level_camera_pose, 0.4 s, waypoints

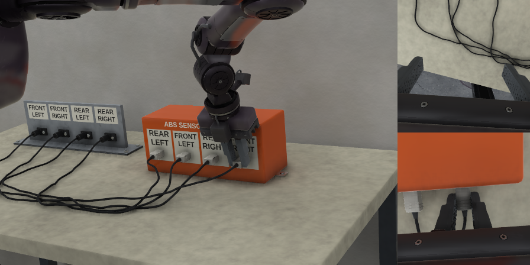R 41 437 1298, 17 94 29, 87 0 -50, 19. L -476 190 1446, 0 100 0, 95 0 -31, 110. Camera 496, -3 27 96, 100 10 0
R510609574517594529587500450019 L381548611500600500595500469110

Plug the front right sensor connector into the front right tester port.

R511609577518593531586500450000 L381548612500600500595500469110
